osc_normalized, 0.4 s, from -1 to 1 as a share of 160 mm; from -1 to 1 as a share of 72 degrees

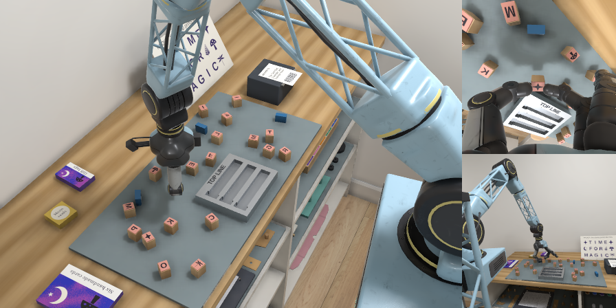R 644 -217 72, 5 -10 -99, 44 -89 11, 18, tips 0 -24 158, 30 110 168, 0 18 160, -30 113 166. Base. Camera 199 599 996, 26 -69 -67, -94 -35 0

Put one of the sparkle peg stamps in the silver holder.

[-0.284, -0.366, 0.063, -0.023, -0.019, 0.328, 0.95, 0.000, 0.000, 0.000, 0.000, 0.000, 0.000, 0.000, -0.006, -0.001, 0.000, -0.022, 0.018, 0.000, 0.000, 0.000]
